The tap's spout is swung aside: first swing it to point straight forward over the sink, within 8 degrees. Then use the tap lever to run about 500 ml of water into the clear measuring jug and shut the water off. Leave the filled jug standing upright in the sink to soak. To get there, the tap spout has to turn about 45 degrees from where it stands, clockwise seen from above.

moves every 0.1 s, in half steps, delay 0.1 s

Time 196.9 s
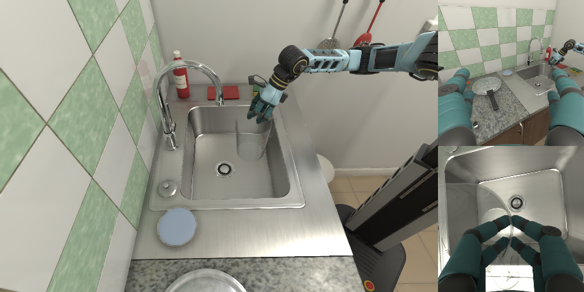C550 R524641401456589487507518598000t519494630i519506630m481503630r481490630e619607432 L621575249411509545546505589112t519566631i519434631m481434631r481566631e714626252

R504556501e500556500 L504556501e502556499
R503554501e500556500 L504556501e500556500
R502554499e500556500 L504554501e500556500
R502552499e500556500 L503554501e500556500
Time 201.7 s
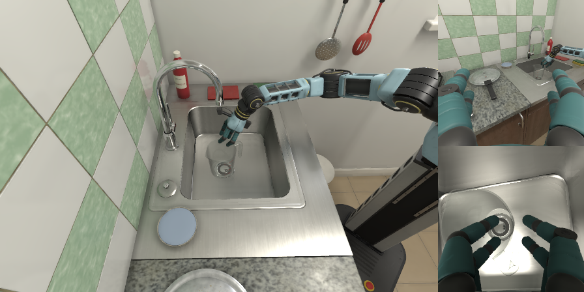C550 R498675410455589494510512599032t518476631i519524631m481524631r481476631e598627429 L621597249411510545546505589112t519566631i519434631m481434631r481566631e713649251

R435390508507488527500
R413394511506486534500
R403396512508486537500
R401396512508486539500
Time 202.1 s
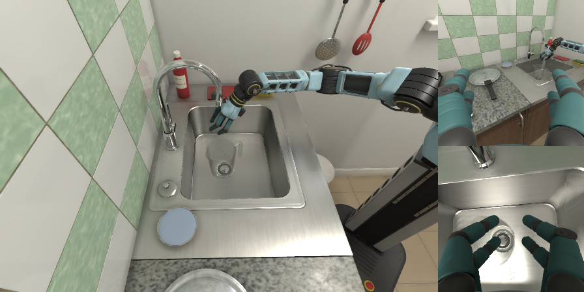C550 R485656411442581493501510600032t518476631i519524631m481524631r481476631e592622429 L621597249411510545546505589112t519566631i519434631m481434631r481566631e713649251

R401396512508486539500
R403396512508486539500
R403400512508486539500
R406422507506486534500
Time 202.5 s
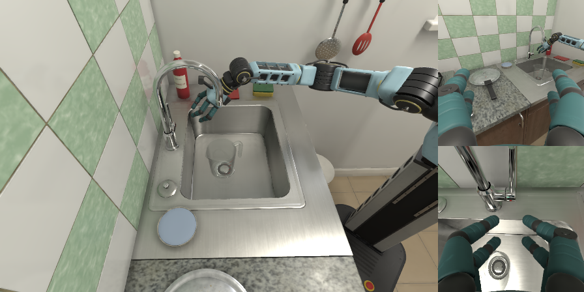C550 R469640413427568490491505599031t518476631i519524631m481524631r481476631e584616426 L621597249411510545546505589112t519566631i519434631m481434631r481566631e713649251

R409448504507490527500
R418482499504494520500
R429510493502496512500
R444522497
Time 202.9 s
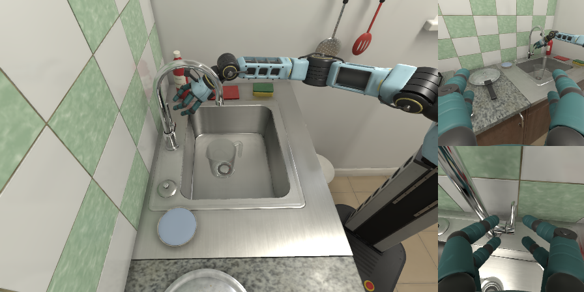C550 R455636411421560487485502599032t518476631i519524631m481524631r481476631e575605421 L621597249411510545546505589112t519566631i519434631m481434631r481566631e713649251

R458516513502502506500
R468506525504506505500
R476502516
hold
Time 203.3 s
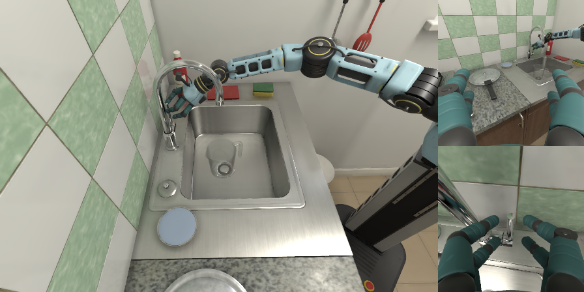C550 R448639413420558488485501599032t518476631i519525631m481524631r481476631e567591413 L621597249411510545546505589112t519566631i519434631m481434631r481566631e713649251

R494502495
hold
hold
hold
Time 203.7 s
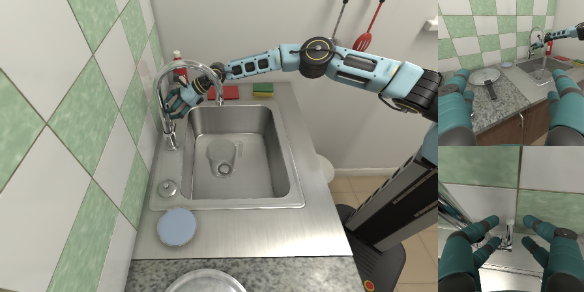C550 R447640413420558488486500599032t518476631i519524631m481524631r481476631e566591411 L621597249411510545546505589112t519566631i519434631m481434631r481566631e713649251

Rt500504500i500496500m500495500r500504500
hold
Rt500504500m500495500r500504500
Rt500504500i500496500m500495500r500504500
